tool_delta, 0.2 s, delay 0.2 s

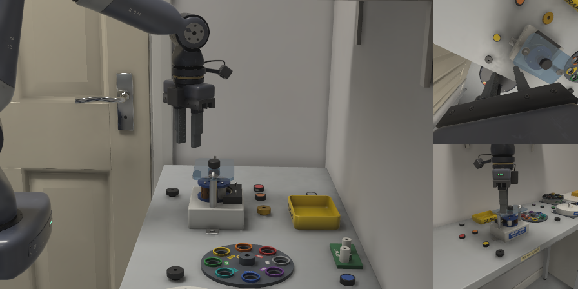R -56 345 1312, -1 100 0, 70 0 -72, 36. Camera 1340, 0 26 97, 100 -1 0

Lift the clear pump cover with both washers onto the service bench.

R495537482500500533500
